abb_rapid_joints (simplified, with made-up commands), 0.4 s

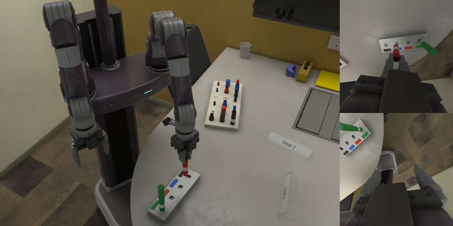R joints 15 4 27 118 0 30 -15, 342 -264 318, 0 0 -100, 0 -100 0, 94. L joints -20 33 29 83 -1 35 25, 463 46 234, 0 1 -100, 8 -100 -1, 18. Torso joints 809. Base. Camera 1148 -443 1184, -64 40 -65, 54 84 -1
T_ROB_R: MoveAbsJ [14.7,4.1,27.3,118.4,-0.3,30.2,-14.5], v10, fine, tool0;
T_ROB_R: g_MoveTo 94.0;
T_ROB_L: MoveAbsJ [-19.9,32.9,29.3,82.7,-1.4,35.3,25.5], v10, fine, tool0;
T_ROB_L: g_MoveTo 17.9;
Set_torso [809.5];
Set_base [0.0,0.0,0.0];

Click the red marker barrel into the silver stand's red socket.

T_ROB_R: MoveAbsJ [14.7,4.1,27.3,118.4,-0.1,30.2,-14.6], v10, fine, tool0;
T_ROB_L: MoveAbsJ [-26.3,39.7,26.9,75.5,-0.2,37.4,29.6], v200, fine, tool0;
T_ROB_L: g_MoveTo 0.0;
Set_base [0.0,0.1,0.0];
